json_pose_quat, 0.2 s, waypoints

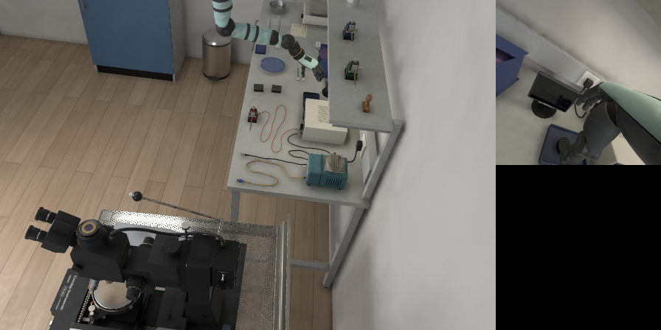R 311 399 141, 14 15 -98, 79 58 20, 82, tips 15 -1 124, 25 96 126, 5 96 126, -15 96 122, -38 94 107. Base. Camera 1642 -1034 1548, -52 41 -75, 56 82 6
{"arm": {"position": [0.311, 0.399, 0.141], "rotation": [0.028, 0.448, 0.888, 0.100], "gripper": 0.082, "thumb": [0.015, -0.001, 0.124], "index": [0.025, 0.096, 0.126], "middle": [0.005, 0.096, 0.126], "ring": [-0.015, 0.096, 0.122], "little": [-0.038, 0.094, 0.107]}, "base": [0.000, 0.000, 0.000]}

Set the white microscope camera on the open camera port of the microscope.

{"arm": {"position": [0.304, 0.422, 0.169], "rotation": [0.038, 0.399, 0.907, 0.130], "gripper": 0.096, "thumb": [0.015, -0.012, 0.123], "index": [0.026, 0.103, 0.126], "middle": [0.005, 0.106, 0.126], "ring": [-0.016, 0.105, 0.122], "little": [-0.040, 0.101, 0.103]}}
